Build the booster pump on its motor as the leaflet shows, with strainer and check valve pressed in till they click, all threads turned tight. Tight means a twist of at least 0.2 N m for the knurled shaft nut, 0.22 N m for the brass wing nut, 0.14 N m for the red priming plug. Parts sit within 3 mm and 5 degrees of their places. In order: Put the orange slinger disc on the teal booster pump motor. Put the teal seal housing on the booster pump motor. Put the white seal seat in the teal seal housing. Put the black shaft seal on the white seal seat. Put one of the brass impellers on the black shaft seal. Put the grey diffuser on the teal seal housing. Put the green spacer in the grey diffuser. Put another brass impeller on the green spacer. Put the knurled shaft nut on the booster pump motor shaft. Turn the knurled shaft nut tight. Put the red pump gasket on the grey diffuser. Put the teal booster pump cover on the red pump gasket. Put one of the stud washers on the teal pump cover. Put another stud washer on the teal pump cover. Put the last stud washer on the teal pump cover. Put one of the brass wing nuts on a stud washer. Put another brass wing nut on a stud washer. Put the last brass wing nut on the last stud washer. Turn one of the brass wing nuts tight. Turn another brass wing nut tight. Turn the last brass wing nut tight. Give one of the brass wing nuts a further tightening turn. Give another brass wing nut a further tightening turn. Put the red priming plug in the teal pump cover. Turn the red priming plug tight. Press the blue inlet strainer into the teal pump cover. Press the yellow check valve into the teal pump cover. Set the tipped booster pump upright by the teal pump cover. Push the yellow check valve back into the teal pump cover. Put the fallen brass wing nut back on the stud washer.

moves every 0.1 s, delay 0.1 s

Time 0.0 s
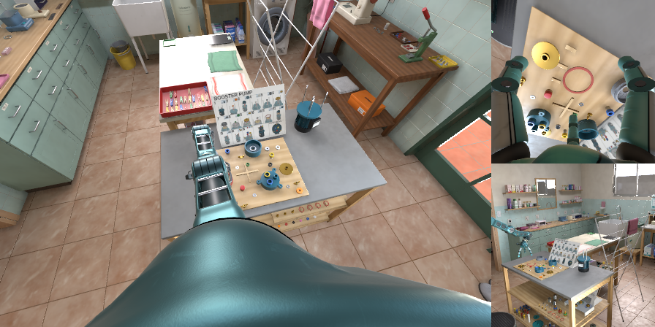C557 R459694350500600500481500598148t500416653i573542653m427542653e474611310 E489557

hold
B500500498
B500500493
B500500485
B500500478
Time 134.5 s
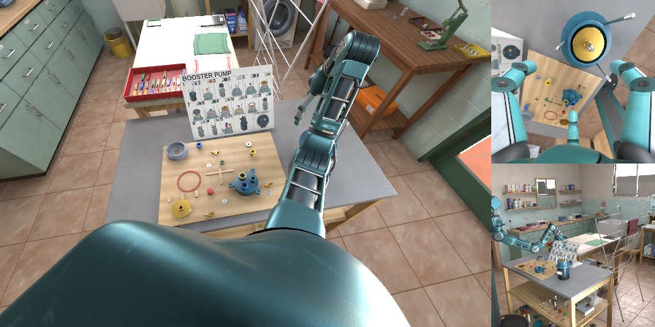C557 R552610368500600501508501400124t500430652i561535653m439535653e537601310 E534557

R443502503500491501500
R443502503500491501500t500500501i492495501m507496501
R444502503499491500500t500498500i498499500m502499500
R444503504500491500500t500501500i500500499m499500500
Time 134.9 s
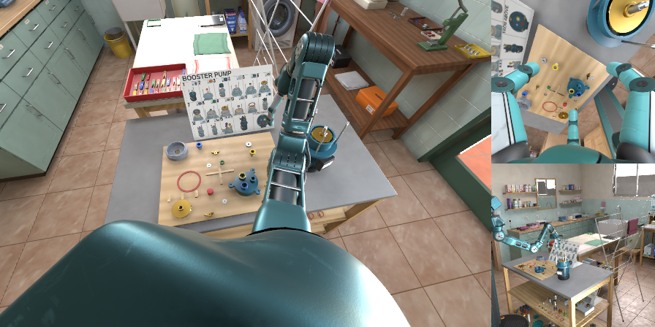C557 R531611369500600500519500402117t500433653i558533653m442534653e524605312 E534557

R443505506500490501500t500509500i492495500m508495500
R444508507500490501500t500502500i501501500m500500499
R445511508500489500500t500504500i494497501m506497500
R446513508500489500500t500497500i505503500m496502500
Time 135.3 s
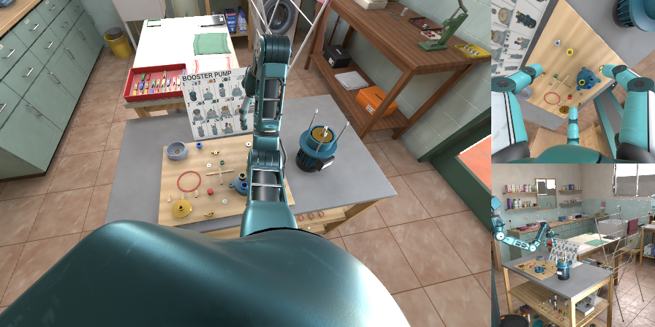C557 R504614372500600500535500406106t500437653i552530653m447530653e510607314 E534557

R445512506500489501500m497502500
R444510503500490501500
R444508502500490500500
R444507502501491500500
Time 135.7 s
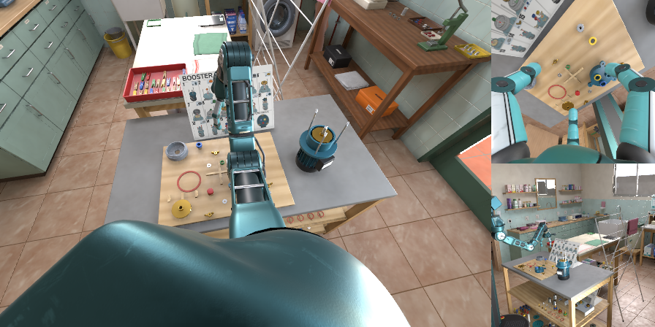C557 R480619374500600499549499413112t500435653i556532653m445532653e497608313 E534557

R444507502501491501500
R444508502500491501500
R444509503500491500500
R444509504501491500500
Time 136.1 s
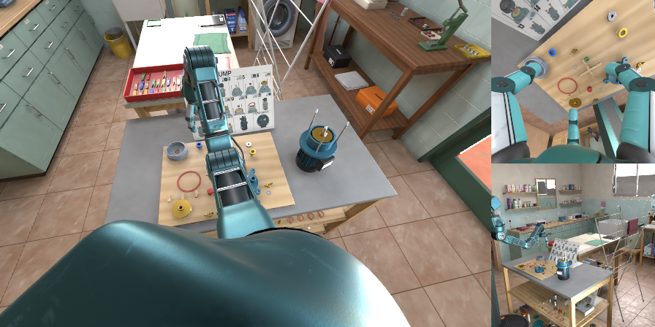C557 R456622375500600499561499420113t500435653i556532653m444532653e484605312 E534557

R444509504501491501500
R445509505501491501500
R447510505500492501500
R450509505501492501500
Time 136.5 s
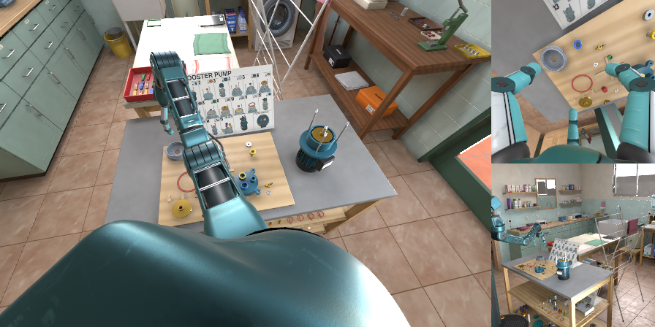C557 R432626377501600499571499429113t500435653i556532653m444532653e472598311 E534557

R460507505501493501500
R471505504501496501500
R486502502501498501500
R496500501
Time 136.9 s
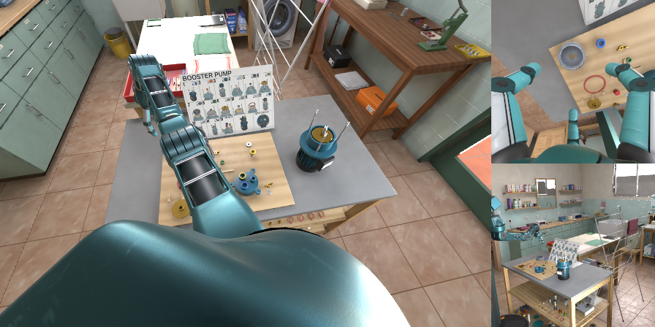C557 R417629378500600500576499435113t500435653i556532653m444532653e464586311 E534557

hold
hold
hold
hold
R500501500
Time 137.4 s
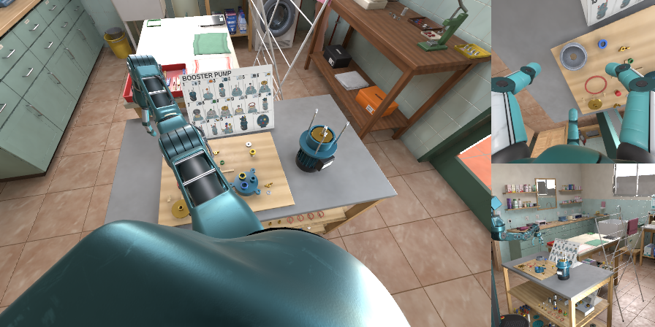C557 R416629378500600500576500435113t500435653i556532653m444532653e463586311 E534557

R500506500e500504500
R500513500e500511500
R501519500e500517500
R500521500e500519500
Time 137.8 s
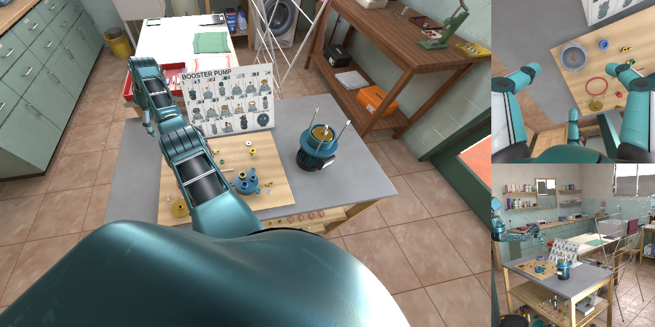C557 R416630378500600500576500435113t500435653i556532653m444532653e463585311 E534557

R500521500e500519500
R500519499e499519501
R500518500e500519500
R500519500e500519500
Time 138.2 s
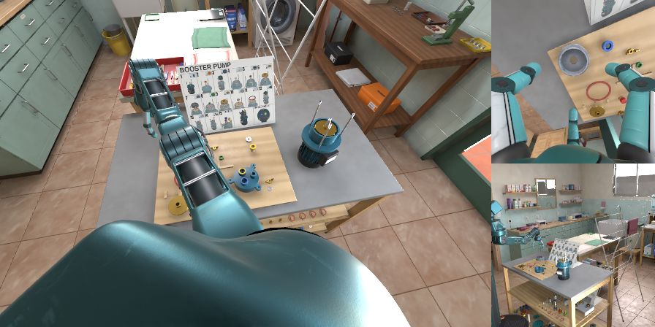C557 R416631378500600500576500435113t500435653i556532653m444532653e463585311 E534557

R501517500e499518501
R501518500e499519501
R500519500e500519500
R500518500e500517500
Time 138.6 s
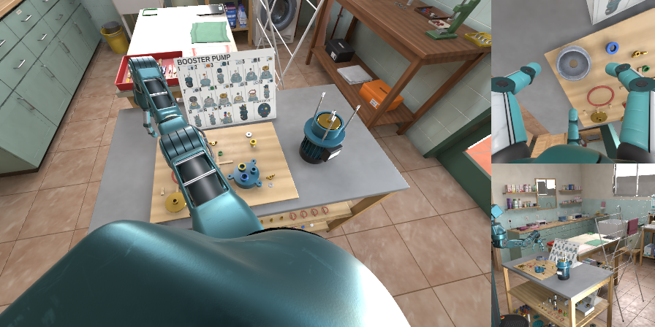C557 R416631378500600500576500435113t500435653i556532653m444532653e463585311 E534557

R500516500e500516500
R500516500e500517500
R500518500e500518500
R500518500e500518500
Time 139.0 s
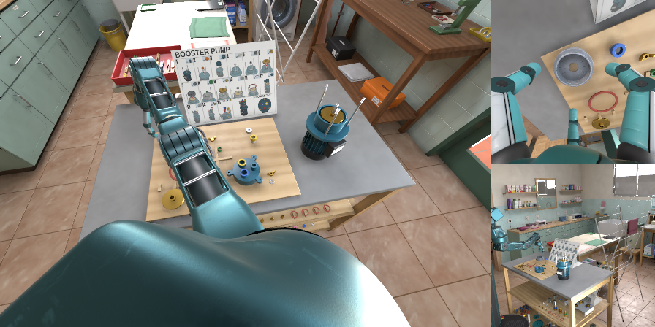C557 R416631378500600500576500435113t500435653i556532653m444532653e463585311 E534557

R500518499e499518501
R500517499e500518500
R500516500e500516500
R500512500e499514501
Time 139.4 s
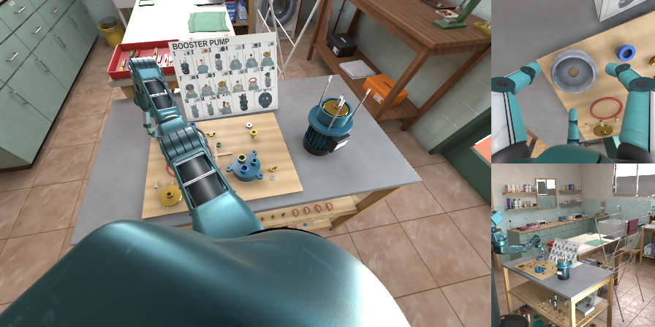C557 R416631378500600500576500435113t500435653i556532653m444532653e463586311 E534557

Re499510501
hold
hold
hold
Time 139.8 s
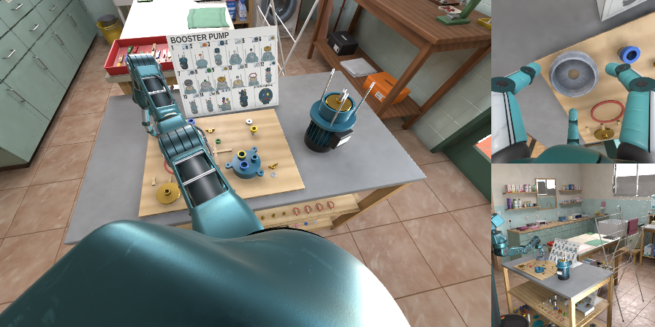C557 R416629378500600500576500435113t500435653i556532653m444532653e463586311 E534557

R501501500
hold
R500507500
R500515500
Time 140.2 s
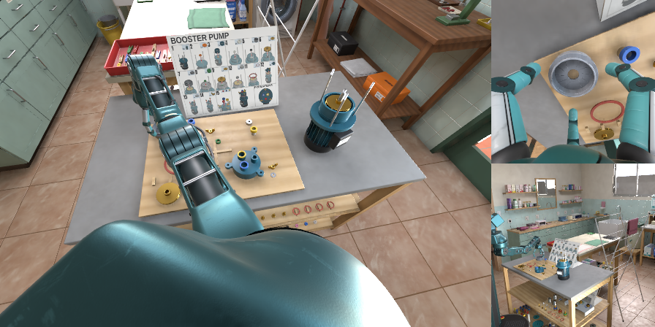C557 R416629378500600500576500435113t500435653i556532653m444532653e463586311 E534557

R500520500
R501521500
R501517500
R500512500
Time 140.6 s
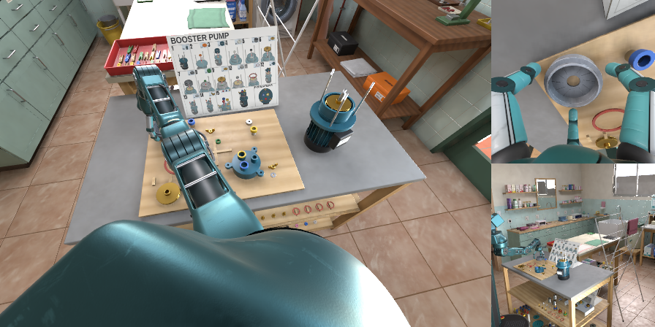C557 R417638378500600500576500435113t500435653i556532653m444532653e463588311 E534557

R500506500
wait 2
R500500500
Rt500504500i499500500m501500500
Rt500507500i497498500m504498500
hold
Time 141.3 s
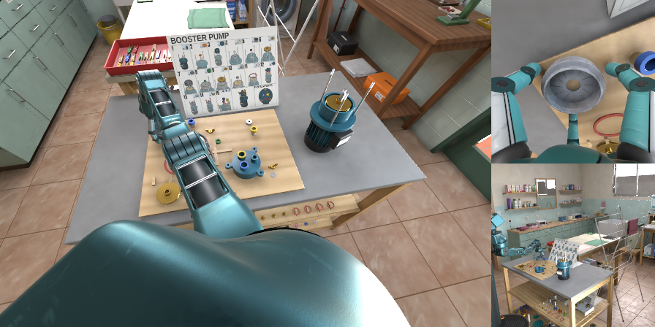C557 R416640378500600500576500435113t500436653i556532653m444532653e464590310 E534557

Rt500503500i496498500m504498500
Ri496498500m504498500
Rm504498500
Rt500501500i496498500m504498500
Rt500502500i496498500m504498500
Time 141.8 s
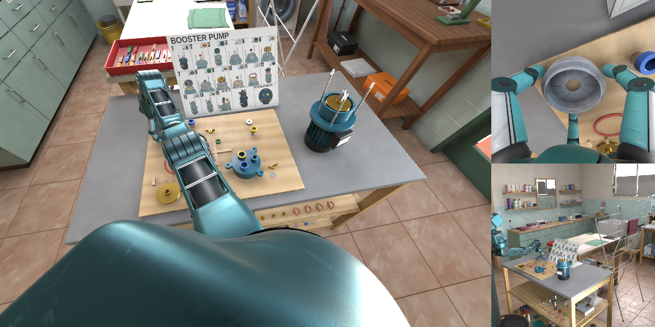C557 R416640378500600500576500435102t500441653i552530653m449529653e464590310 E534557

Rt500503500i496498500m504498500
Rt500503500i501500500m499500500
Rt500499500i500500499m501500500
Rt500506499i490494499m510494499
Rt500515499i478487497m522487497
Rt500524497i469482494m531482493
Rt500523497
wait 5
R500499499
hold
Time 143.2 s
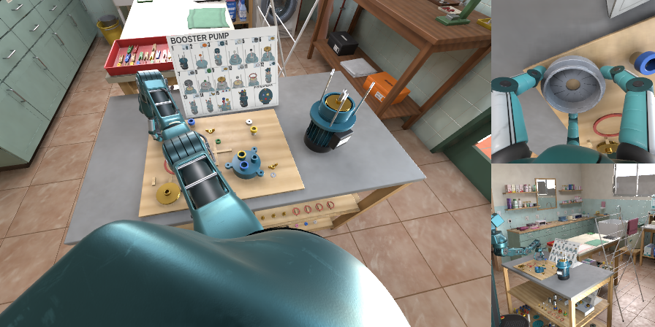C557 R416640378500600500576500435093t500445653i548527652m453527652e464590310 E534557

R500499500
hold
hold
R500496500
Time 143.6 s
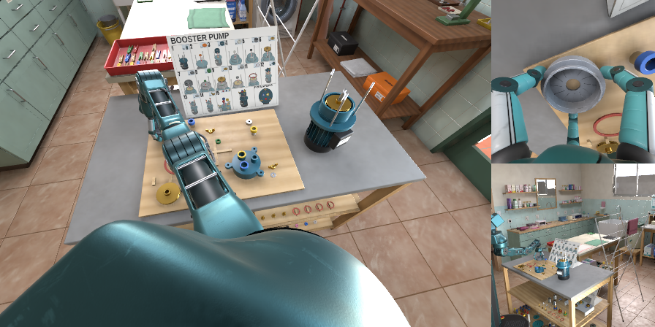C557 R416640378500600500576500435093t500445653i548527652m453527652e464590310 E534557

R500491500e500491500
R500484500e500483500
R500478500e500477500
R501473499e500476500
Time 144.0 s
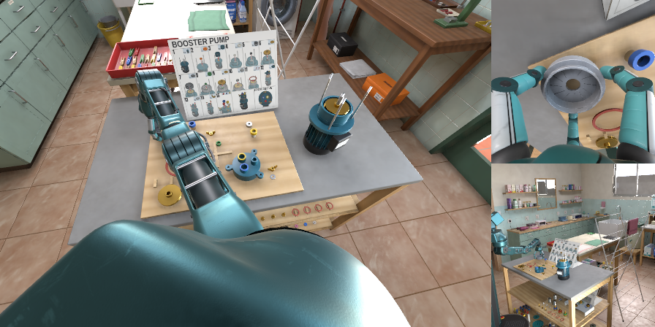C557 R416640378500600500576500435093t500445653i547527652m453527652e464591310 E534557

R501469499e499474501
R500473500e499475501
R500476500e499476500
R500477499e500477500
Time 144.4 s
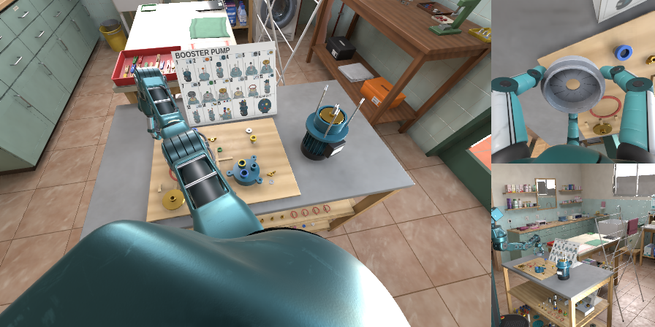C557 R416638378500600500576500435093t500445653i548527652m453527652e463590311 E534557

R500477500e500477500
R501478499e500477500
R501477500e500477500
R500477500e500476500
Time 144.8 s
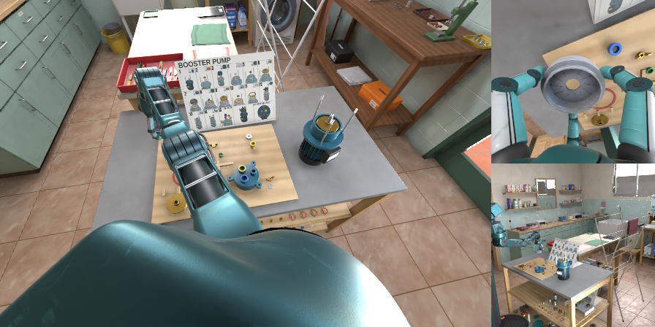C557 R416638378500600500576500435093t500445653i547527652m453527652e463590310 E534557

R500478500e499476500
R500482499e500478500
R500488499e499486500
hold
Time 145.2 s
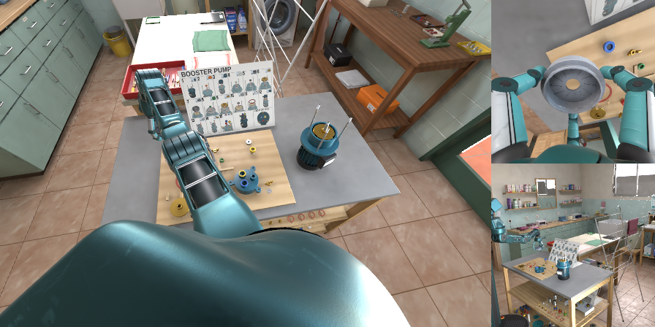C557 R416640378500600500576500435093t500445653i548527652m453527652e464590310 E534557

hold
hold
hold
hold
R511494499500502500500
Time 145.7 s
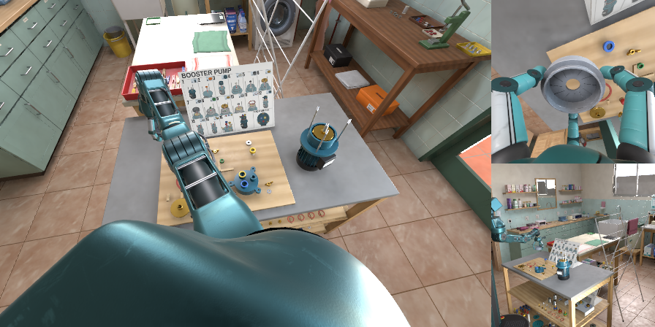C557 R416640378500600500576500435093t500445653i547527652m453527652e464590310 E534557

R524489497500504500500
R537485495500506500500
R545482493500507500500
R550480493499508500500
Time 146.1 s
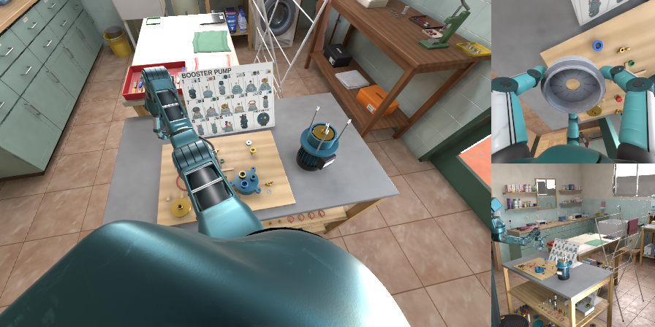C557 R425636377500600501573501432093t500445653i547527652m453527652e468598309 E534557

R552480493499509499500
R552479493499509499500
R552480494499509499500
R553480495499509499500
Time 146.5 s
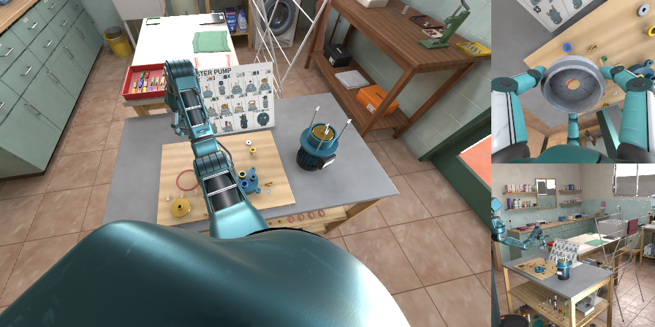C557 R446627374500600501564501423093t500445653i547527652m453527652e478606309 E534557

R553481495499509500500
R553482496499509500500
R553483497499509499500
R553482499499509499500
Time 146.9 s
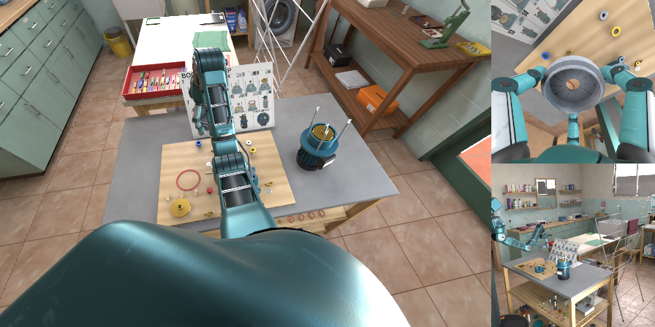C557 R468620372499600501553501415093t500445653i547527652m453527652e489608311 E534557

R552481502500509500500
R551478504500509500500
R550476505499510499500
R550476504499510499500
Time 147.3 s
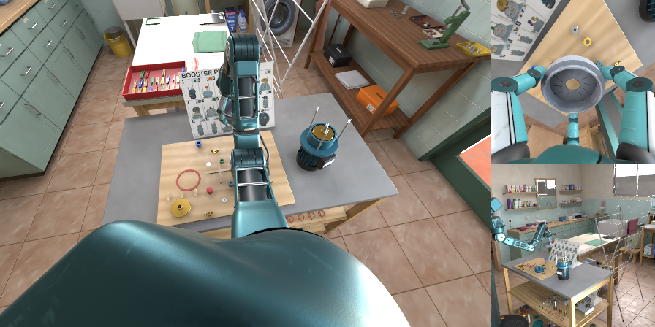C557 R490612373499600501541501409093t500445653i547527652m453527652e501605315 E534557

R550479503500509500500
R552484501500509500500
R554490499500509500500
R555496496500509499500
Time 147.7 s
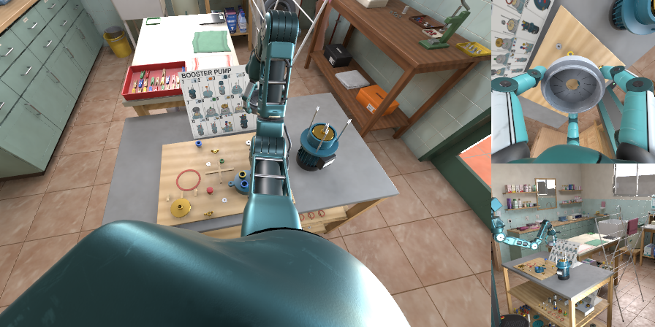C557 R512603375500600500528500404093t500445653i547527652m453527652e513598318 E534557

R554500495500509499500
R554503494500508500500
R554504493501508500500
R554506492501508499500
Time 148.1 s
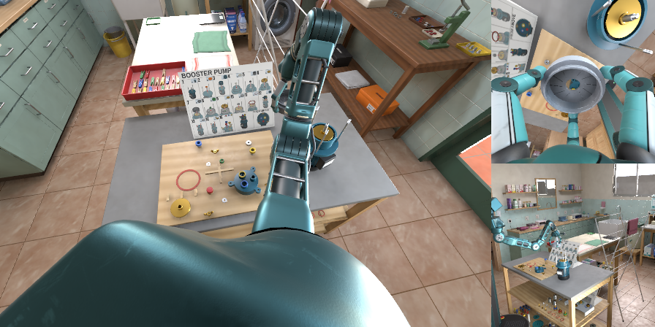C557 R535603373500600500516500401093t500445653i547527652m453527652e527597316 E534557

R554507492500508499500
R552507492500507500500
R548506492500507500500
R538505494500506499500
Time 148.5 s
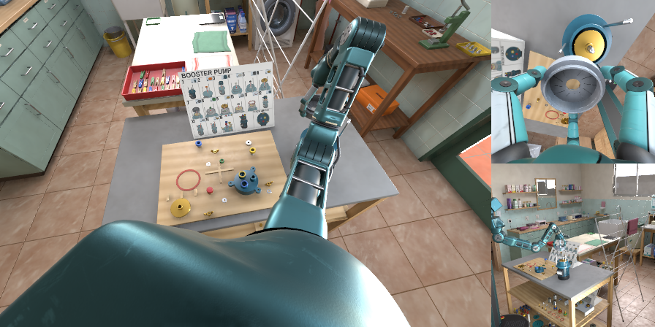C557 R558606370500600500504500400093t500445653i547527652m453527652e539596311 E534557

R527503496500504499500
R514501498
hold
hold
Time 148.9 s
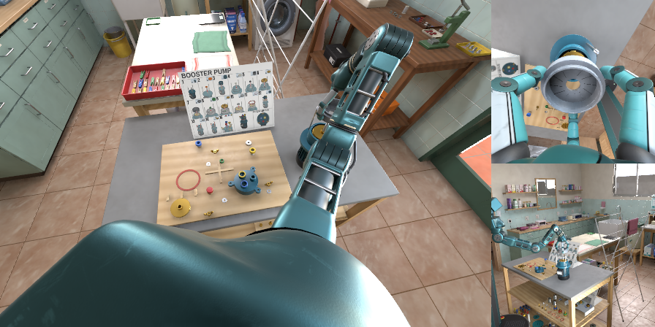C557 R571607368500600500498500400093t500445653i547527652m453527652e546595309 E534557

hold
hold
R500511499
R499523499
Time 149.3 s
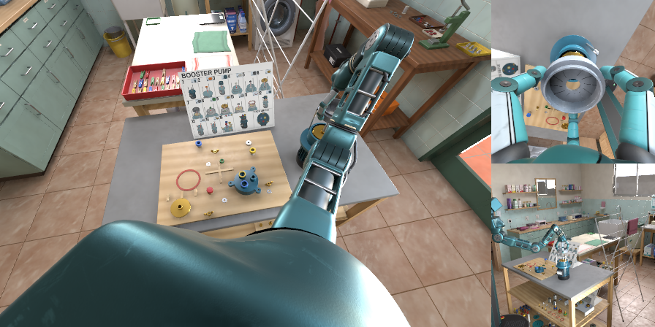C557 R571607368500600500498500400093t500445653i547527652m453527652e546595309 E534557

R499531499
R500533500
R500533500
R500529500
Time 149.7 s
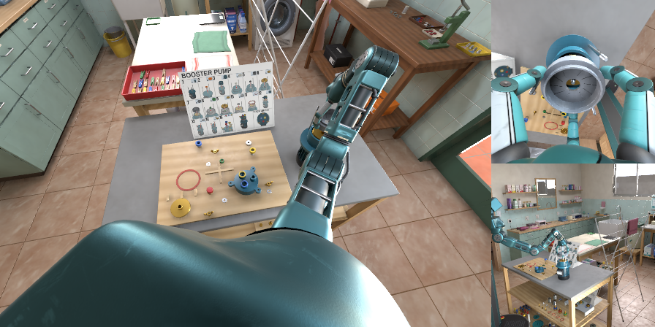C557 R570618368500600500498500400093t500445653i547527652m453527652e544603306 E534557

R500521500
R500512500
R500505500
hold
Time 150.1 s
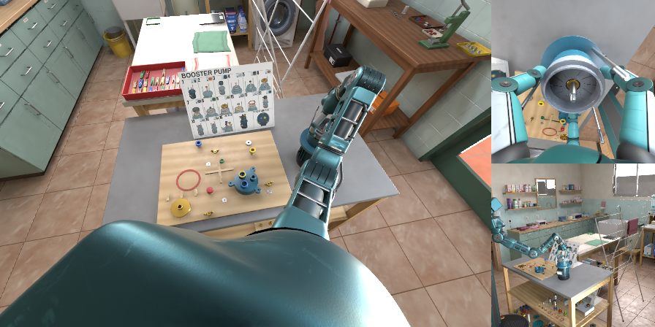C557 R570629368500600500498500400093t500445653i547527652m453527652e542608303 E534557

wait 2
R500500499t500511499i485491498m515491498
Rt500499500i500500501m500500501
Ri501500500m499500500
Rt500499500i501501500m499501500
Rt500499500i501501500m499501500
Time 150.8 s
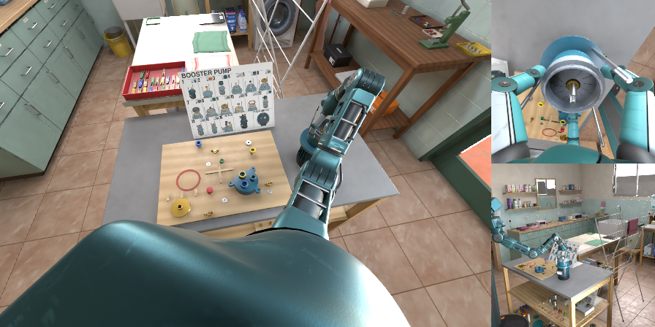C557 R571629368500600500498500400097t500443653i550529653m451528653e542608303 E534557

Rt500498500i502501500m498501500
Rt500492500i506504500m493504500
Rt500494500i505503500m494503500
hold
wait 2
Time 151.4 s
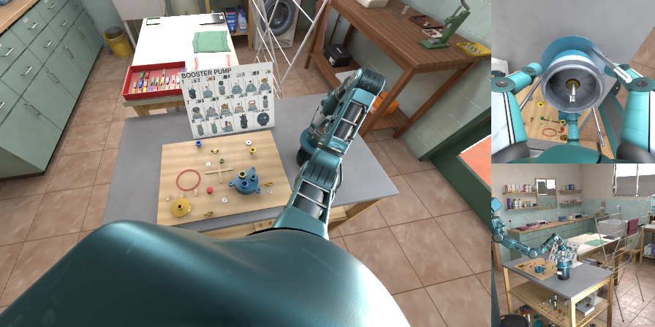C557 R571629368500600500498500400111t500436653i555532653m445532653e542608303 E534557

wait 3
R500493500
R500482500
R500468501
R500457500
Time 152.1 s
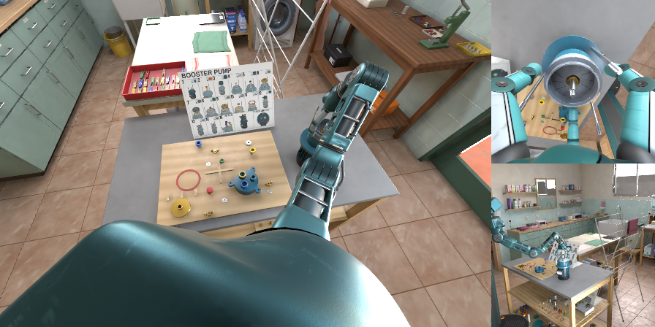C557 R571624368500600500498500400111t500436653i555532653m445532653e543607304 E534557

R499457500
R500466500
R500479500
R500491500
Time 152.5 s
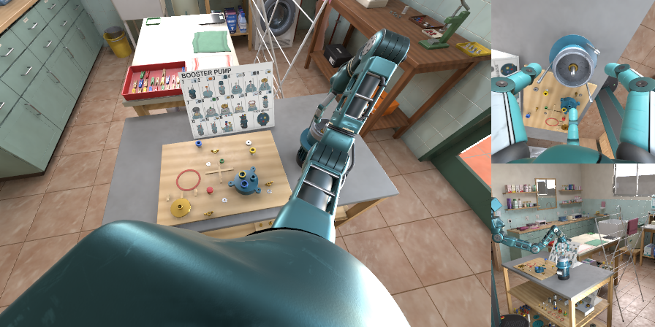C557 R570608368501600500498500400111t500436653i555532653m445532653e545597308 E534557

R500498500
hold
hold
R489499501500497500500t500509500i496497500m504498500
R476498503500494500500t500515500i491495500m509495500
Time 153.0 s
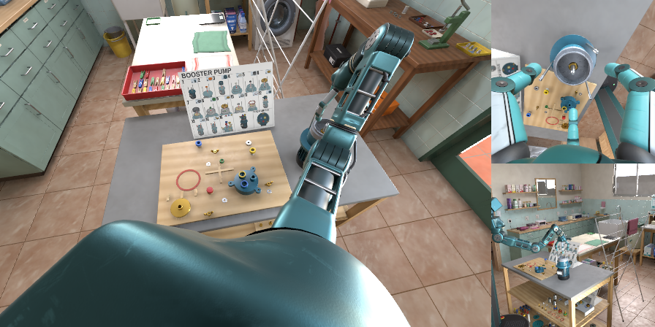C557 R570607368500600500498500400111t500436653i555532653m445532653e546595309 E534557

R462497505500490500500i490494500m510494500
R452496506500487500500t500507500i490494500m510494500
R447498506500486500500i490494500m510494500
R446501506500486501500t500501500i490494500m510494500
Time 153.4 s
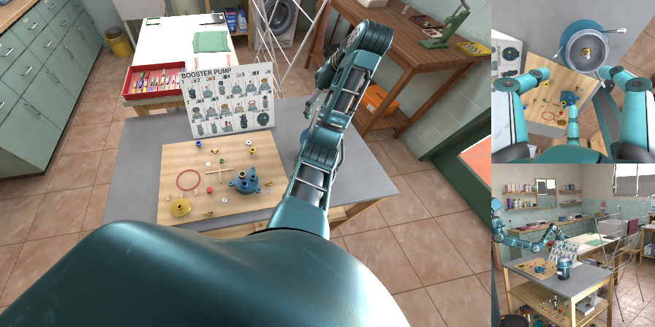C557 R556606369501600500512500401087t500450653i545526653m454526653e539597311 E534557

R447507504500486501500t500506500i490494500m510494500
R449514503500487501500t500511500i489494500m511494500
R451520503499487500500t500512500i489494500m511494500
R452523503499487500500t500512500i489494500m511494500
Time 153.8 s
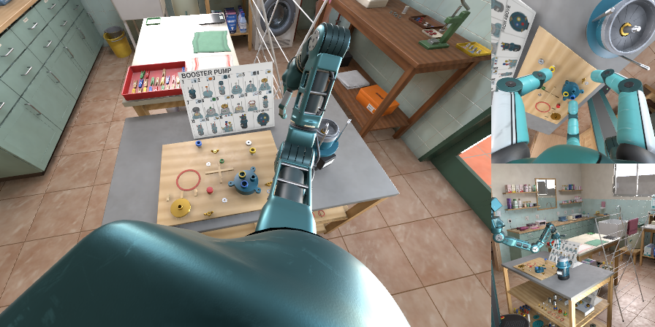C557 R533609371500600500531500405065t500456653i534520653m466520653e527602314 E534557

R454528501500488501500t500513500i491495500m510494500
R457533499500490501500t500512500i495497500m505497500
R460536496500492500500t500503499i496498499m504498499
R462537495500493500500t500509497i487492495m513492495
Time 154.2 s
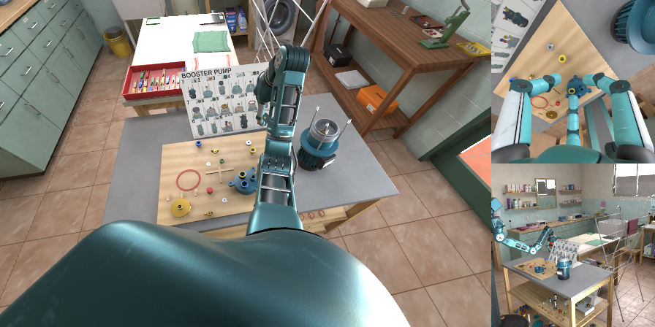C557 R514621372500600500548500412038t500471653i523513653m477513653e516610311 E534557

R462538494500494501500t500503499i497498499m504498499
R463539494500495501500t500510497i490494495m510494495
R464540494500495500500t500499501i506503502m494503502
R464540494501495500500
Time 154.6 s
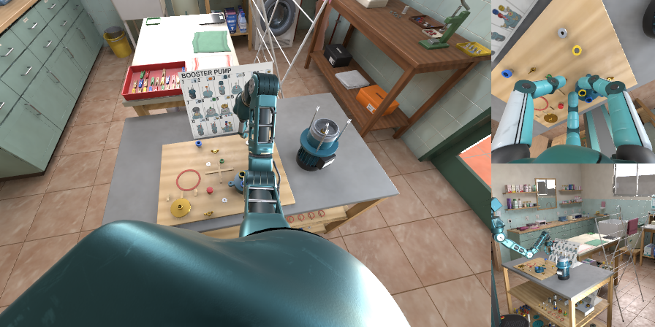C557 R497637369500600500555500417022t500478651i516509650m485509650e506621304 E534557

R464540493501495500500t500496502
R465540493500495500500
R466539494500496500500
R468536494500496501500
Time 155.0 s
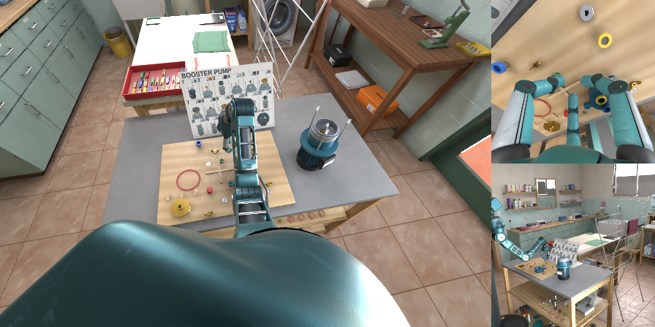C557 R482654366501600500561499421031t500476652i521512652m480512652e499628295 E534557

R475529495500497501500
R482520496501498500500
R491510498501499500500
hold
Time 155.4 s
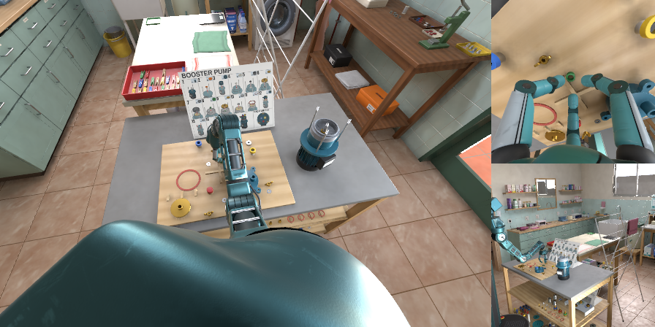C557 R471667364500600500565499424032t500476652i521512652m479512652e495632290 E534557

hold
hold
R504502508502503500500
R507506516504506499500
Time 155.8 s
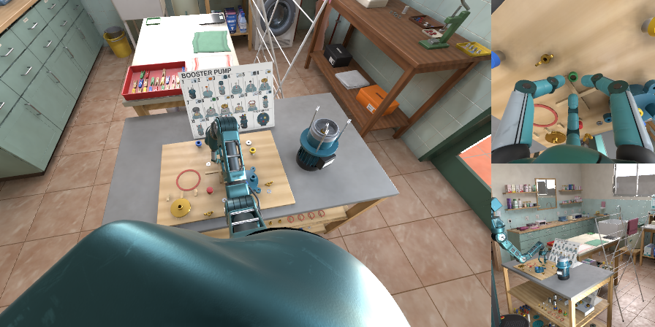C557 R470668364500600500565500424032t500476652i521512652m479512652e495632290 E534557

R506511514503505499500
R504515508502503499500
R503513504
R503508503
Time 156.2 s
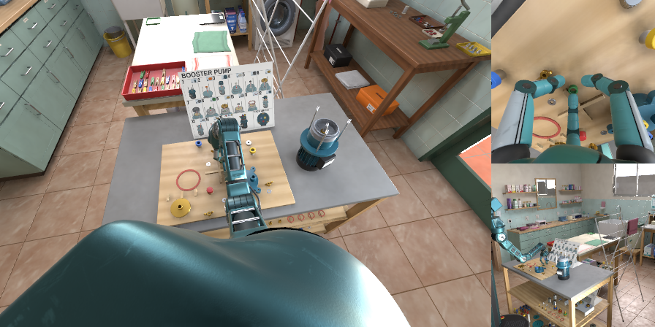C557 R473672369501600504560502420032t500476652i521512652m479512652e495632291 E534557

R504503505
R505500507
R504496506
R503492504499500500500
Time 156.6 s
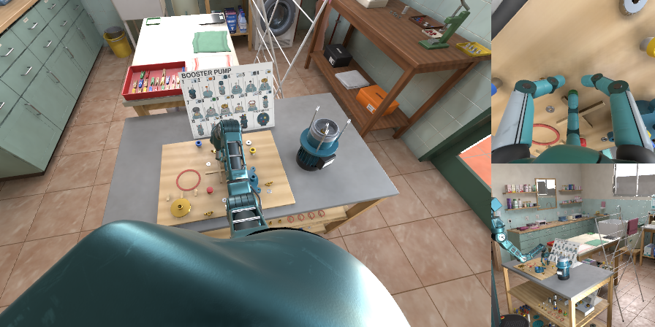C557 R474674372502600504560502420032t500476652i521512652m479512652e496631292 E534557

R502486502497500501500
R501482501496500502500
R500487500
hold
